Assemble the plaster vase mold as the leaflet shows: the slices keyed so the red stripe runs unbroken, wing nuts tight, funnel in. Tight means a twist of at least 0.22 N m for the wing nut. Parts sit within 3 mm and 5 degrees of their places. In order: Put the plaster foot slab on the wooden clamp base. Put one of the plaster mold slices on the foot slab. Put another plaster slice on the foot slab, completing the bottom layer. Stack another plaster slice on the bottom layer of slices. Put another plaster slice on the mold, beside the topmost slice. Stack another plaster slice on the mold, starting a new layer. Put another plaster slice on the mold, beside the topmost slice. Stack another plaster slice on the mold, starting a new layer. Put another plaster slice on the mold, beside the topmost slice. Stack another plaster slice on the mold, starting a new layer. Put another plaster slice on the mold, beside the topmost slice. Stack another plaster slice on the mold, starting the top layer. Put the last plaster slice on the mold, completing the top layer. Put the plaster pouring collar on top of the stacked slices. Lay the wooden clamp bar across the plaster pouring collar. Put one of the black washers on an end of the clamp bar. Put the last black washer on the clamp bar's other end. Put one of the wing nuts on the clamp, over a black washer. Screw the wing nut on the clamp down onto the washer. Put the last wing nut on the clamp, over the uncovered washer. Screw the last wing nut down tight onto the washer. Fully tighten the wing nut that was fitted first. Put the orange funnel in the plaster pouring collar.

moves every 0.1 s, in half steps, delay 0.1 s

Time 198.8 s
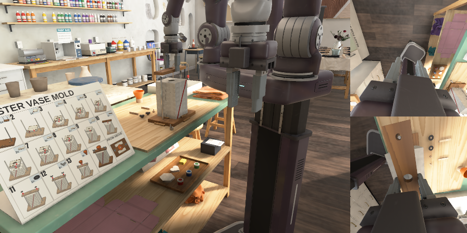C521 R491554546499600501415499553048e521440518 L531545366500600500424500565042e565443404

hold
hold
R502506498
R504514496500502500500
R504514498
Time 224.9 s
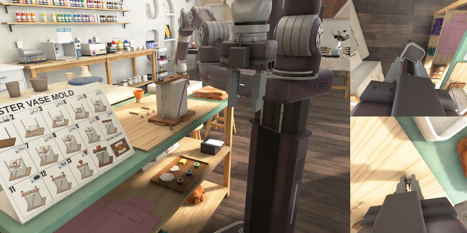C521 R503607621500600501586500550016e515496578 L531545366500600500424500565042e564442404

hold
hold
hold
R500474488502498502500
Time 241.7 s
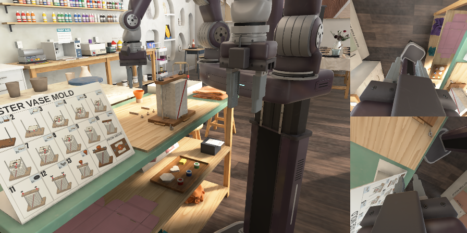C521 R456557470501600501600499507025e498448488 L531546365500600500424500565042e564442404

hold
R502498500498500502500
hold
hold
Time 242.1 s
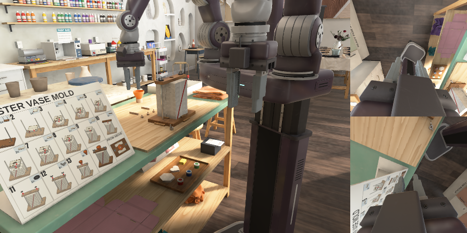C521 R456558468500600500600500505025e498448488 L531545366500600500424500565042e565442404

B495497503
B487493508
B478488514
B469483520
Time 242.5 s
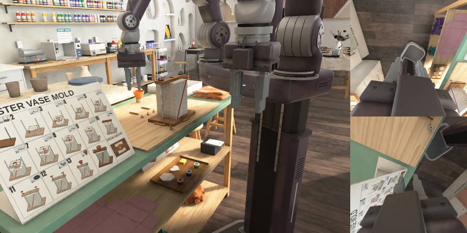C521 R459558469500600501600500507025e501448491 L536546368500600501423500564042e569442409

B460478525
B453474529
B448470533
B445468535
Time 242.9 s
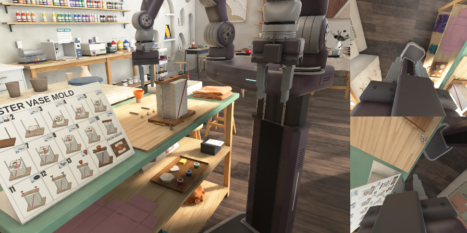C521 R471557480500600500599500516025e511448504 L557546386500600501418500557042e586442428

B442467537
B441466538
B441466538
B443467536
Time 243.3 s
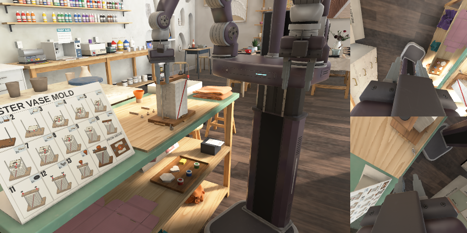C521 R485557494500600500596500527025e522448522 L581546410500600501412500547042e605442455

B446469534
B451472531
B458476527
B465480522
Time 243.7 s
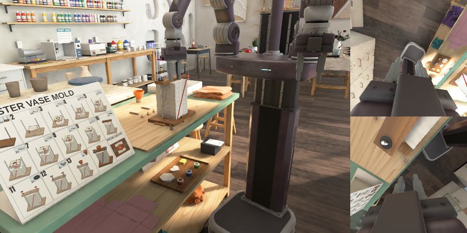C521 R496557507500600500593500535025e530448538 L599545433500600500408500539042e619442479

B473485517
B482491512
B492496506
hold
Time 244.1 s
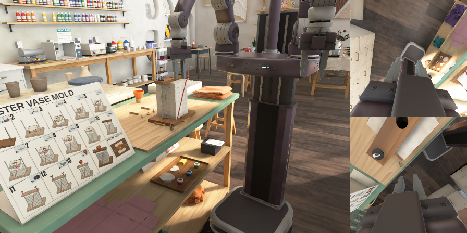C521 R500557513500600500592500539025e532448545 L605545442500600500407500536042e623442489

hold
hold
hold
hold
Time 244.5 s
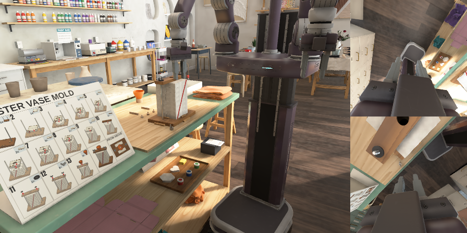C521 R499558511500600500592500539025e532448544 L605546440500600501407500536042e623442489

hold
hold
hold
hold
